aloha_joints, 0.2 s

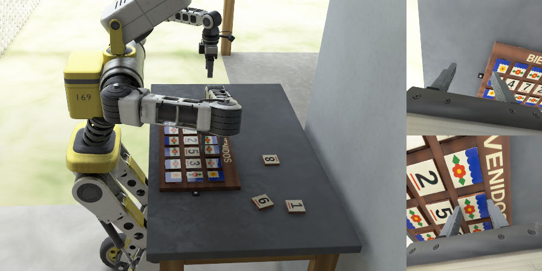R joints 93 24 -107 117 86 -75 3, 338 -50 859, 0 0 -100, 100 -1 0, 50. L joints 108 77 -100 119 97 -95 42, 360 331 974, 0 0 -100, -1 -100 0, 70. Torso joints 381. Base. Camera 165 -1304 1740, 9 83 -55, 100 -9 4
[1.880, 1.344, -1.743, 2.077, 1.694, -1.650, 0.725, 0.64, 1.631, 0.422, -1.868, 2.034, 1.495, -1.307, 0.049, 0.45, 0.381, 0.000, 0.000, 0.000]

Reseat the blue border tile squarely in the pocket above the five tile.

[1.891, 1.342, -1.735, 2.073, 1.706, -1.665, 0.725, 0.64, 1.637, 0.419, -1.877, 2.033, 1.495, -1.299, 0.051, 0.37, 0.375, 0.000, 0.000, 0.000]
